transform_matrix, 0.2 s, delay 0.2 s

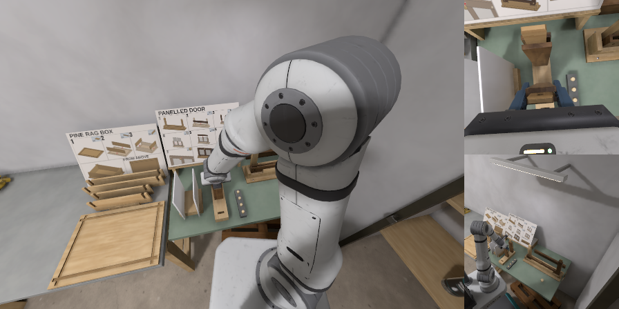R 382 246 177, 39 10 -91, 24 -97 0, 45. Base. Camera 3 155 766, 68 4 -73, 6 -100 0
matrix: 0.888 0.243 0.392 0.382 0.223 -0.970 0.097 0.246 0.403 0.002 -0.915 0.177; gripper: 0.045
base: 0.000 0.000 0.000

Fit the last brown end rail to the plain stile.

matrix: 0.887 0.242 0.394 0.389 0.221 -0.970 0.098 0.237 0.406 0.000 -0.914 0.231; gripper: 0.035
